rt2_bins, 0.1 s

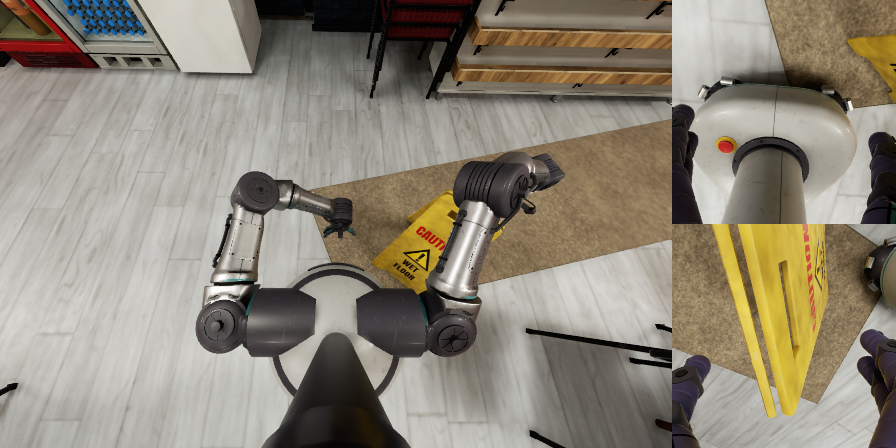R 302 -419 672, 0 0 -100, -71 70 0, 76, tips 0 -44 96, 8 43 97, -8 43 97. L 272 -2 529, 0 -1 -100, 0 -100 1, 83, tips 0 50 96, 8 -49 97, -8 -49 97. Camera 24 21 1239, 37 -2 -93, 0 -100 2

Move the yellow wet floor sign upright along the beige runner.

0 134 127 124 128 129 132 23 128 128 128 128 128 128 128 128 128 128 128 128 128 128 128 0 128 128 128 128 128 128 128 128 128
